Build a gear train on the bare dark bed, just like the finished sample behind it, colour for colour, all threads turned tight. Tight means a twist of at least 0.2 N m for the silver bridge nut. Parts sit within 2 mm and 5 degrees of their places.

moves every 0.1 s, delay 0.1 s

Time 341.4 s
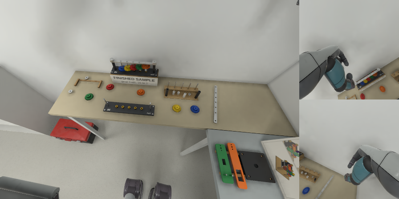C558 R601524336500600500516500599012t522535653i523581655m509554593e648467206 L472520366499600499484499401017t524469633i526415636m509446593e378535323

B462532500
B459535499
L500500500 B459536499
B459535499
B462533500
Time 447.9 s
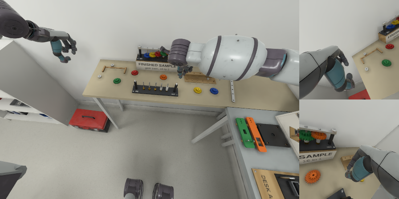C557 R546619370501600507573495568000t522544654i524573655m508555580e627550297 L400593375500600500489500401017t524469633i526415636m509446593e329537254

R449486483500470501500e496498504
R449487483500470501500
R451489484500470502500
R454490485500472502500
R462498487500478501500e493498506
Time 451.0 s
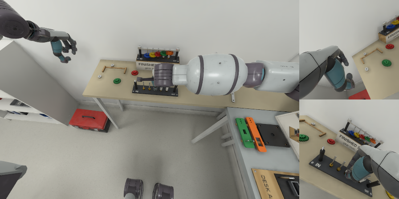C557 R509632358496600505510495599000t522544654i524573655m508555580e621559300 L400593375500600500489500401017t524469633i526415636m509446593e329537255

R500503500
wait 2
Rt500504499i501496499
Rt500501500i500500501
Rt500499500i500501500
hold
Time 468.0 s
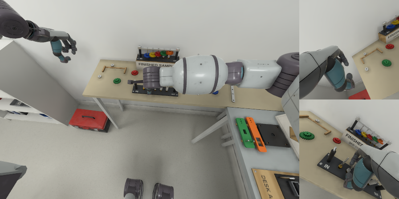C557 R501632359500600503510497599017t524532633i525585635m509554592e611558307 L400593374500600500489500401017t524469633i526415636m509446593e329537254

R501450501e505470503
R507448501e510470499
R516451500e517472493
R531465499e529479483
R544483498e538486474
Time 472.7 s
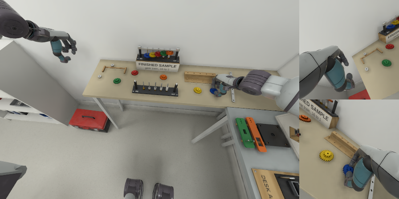C557 R604641356500600504499496600009t524536632i527578635m509553589e665546238 L400593374500600500489500401017t524469633i526415636m509446593e329537254

R499483500m500500496
R496477500t501511496i502489496m500500496e502489497
R486470501t501509497i501491497m500500496
R475466502500501500500i501491496m500500496
R460470502t501510496
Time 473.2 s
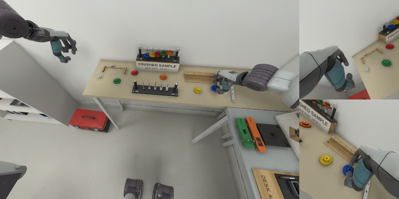C557 R600629356500600505499495600009t525536633i527577636m509554582e665542238 L400593375500600500489500401017t524469633i526415636m509446593e329537255

R450477502500502500500t501511496i502490495m500501498e491497529
R445484502t501511495m500502498e488497536
R443488502499501500500
R443490502499501500500
R443490502500502500500e479503544
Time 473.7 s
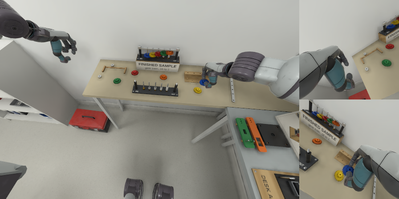C557 R574619357500600504502496600010t525536633i527577636m509555579e659542256 L400593374500600500489500401017t524469633i526415636m509446593e329537254

R443490502e475501546
R442490502500501500500e472501547
R442490502500501500500e469502547
R443489502500502500500e466501547
R443489502e463500546
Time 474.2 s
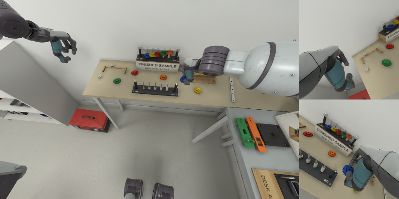C557 R545614358500600505504495600010t525536633i527578636m509556579e645543280 L400593375500600500489500401017t524469633i526415636m509446593e329537255

R443490501500501500500e459501545
R443490501500501500500e457500543
R443490501500502500500e454500542
R443490502e453499539
R443493502500501500500e449500537
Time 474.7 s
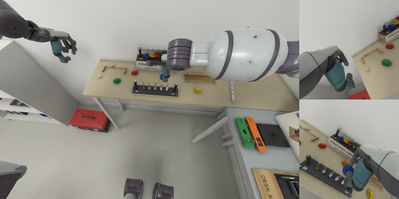C557 R515609359500600505508495600010t525536633i527578636m509556579e623542302 L400593374500600500489500401017t524469633i526415636m509446593e329537255

R446502501500502500500e449504533
R452513501e453510527
R467523501
R483526500
R495518499
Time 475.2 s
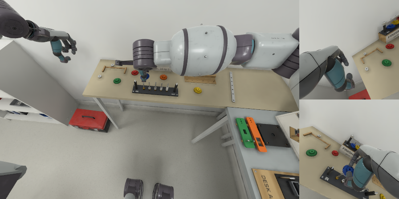C557 R493614360501600504510496599010t525536633i527578636m509556579e604548313 L400593374500600500489500401017t524469633i526415636m509446593e330537254

hold
R501499500501500500500
hold
R500501501
R502505501
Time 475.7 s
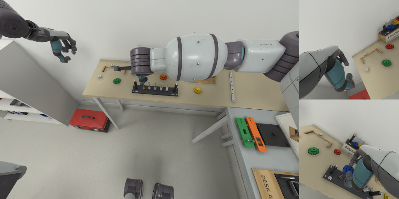C557 R492617360501600505510495599010t525536633i527578636m509556579e603549313 L400593374500600500489500401017t524469633i526415636m509446593e329537254

R503509501
R503508500
hold
hold
hold
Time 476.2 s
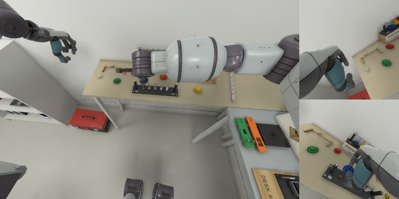C557 R493619360501600505510495599010t525536633i527578636m509556579e604551313 L400593374500600500489500401017t524469633i526415636m509446593e329537254

R500504500
R500507500499500500500
R500506500
R500505500
Rt501510497i501489495
hold
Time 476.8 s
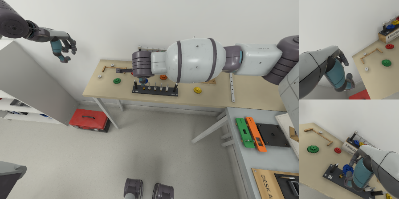C557 R492620360500600504510496599010t525537632i527578635m509556579e604552313 L400593375500600500489500401017t524469633i526415636m509446593e329537255

R500502500e499497501
R501492502e500491501
R501482508e501488501
R502486523e498490502
R504501537e497497502
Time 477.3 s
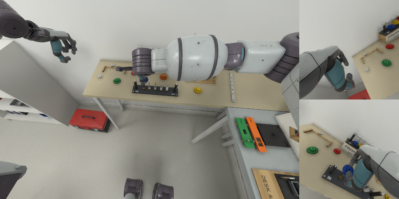C557 R493616362501600504510496599010t525536633i526577635m509555579e604548313 L400593375500600500489500401017t524469633i526415636m509446593e329537254

R505517544e495506502
R505526542e492512502
R505534534e493517501
R504537525e493520500
R502536513e495520499
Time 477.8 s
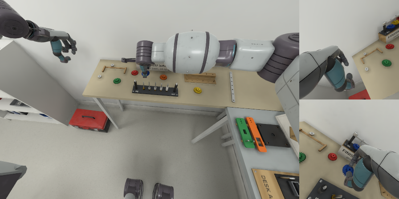C557 R495627382501600503510497599010t525536633i526577635m509556579e600554314 L400593374500600500489500401017t524469633i526415636m509446593e329537254

R500527506502500501500e496516498
R500516502
hold
hold
R500501499
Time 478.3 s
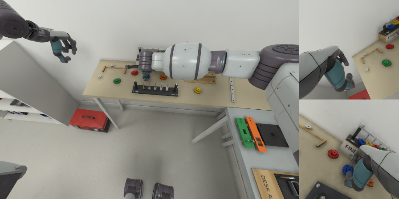C557 R495637385500600504510496599010t525536633i526577635m509556579e599559314 L400593375500600500489500401017t524469633i526415636m509446593e329537254

hold
hold
R500503500
R500507499
R500510499
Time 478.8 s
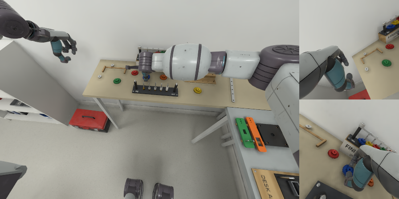C557 R495638385500600505510495599010t525536633i526577635m509556579e599560314 L400593375500600500489500401017t524469633i526415636m509446593e329537255

R500509500
hold
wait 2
Rt501508497i501492496
Rt500503499i500497499
Rt500499500i500501500
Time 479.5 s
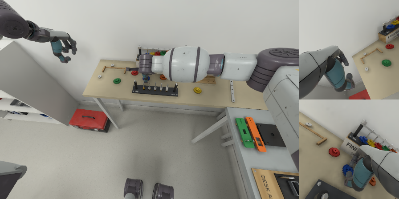C557 R495640385500600505510495599010t524536633i526578635m509556579e598561313 L400593375500600500489500401017t524469633i526415636m509446593e329537255

hold
Rt500498500i500501500
Ri500501500
Rt500496501i499503500
Rt500494501i499507500m500499504
Rt500495501i499508500m500499508
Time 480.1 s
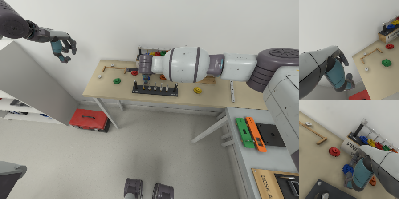C557 R495641385500600505510495599016t524532633i526581635m509555580e598561313 L400593375500600500489500401017t524469633i526415636m509446593e329537255

Ri499507500m500498509
Rt500498500i500502500m500500508
Rt500499500m500500507
Rt500502499i500497499m500501503
Rt501505499i501495498m500500498
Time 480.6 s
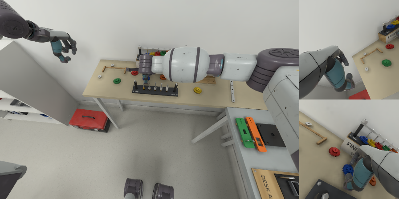C557 R495641385500600505510495599020t524530633i525586635m509554592e598561313 L400593375500600500489500401017t524469633i526415636m509446593e329537254

Rt501506499i501494498
R500499500t500503500i500497500m500500496
R500491500t500502500i500498500m500500496
R500482500500501500500t499497501i499503502m500500505e500488503
R502484498500506500500m500500506
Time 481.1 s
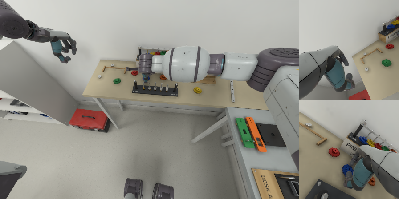C557 R496636385500600505511495599015t524533633i526583635m509554590e599559314 L400593375500600500489500401017t524469633i526415636m509446593e329537254

R503492496500510500500
R502500496i500501500
R501500499500503499500
hold
hold
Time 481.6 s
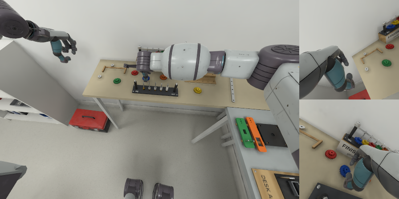C557 R496635383501600505520495598018t524532633i525585635m509554593e598559314 L400593375500600500489500401017t524469633i526415636m509446593e329537254

R497505502500494500500
R494510504500489500500
R496513504500491501500
R499512502
R500508500
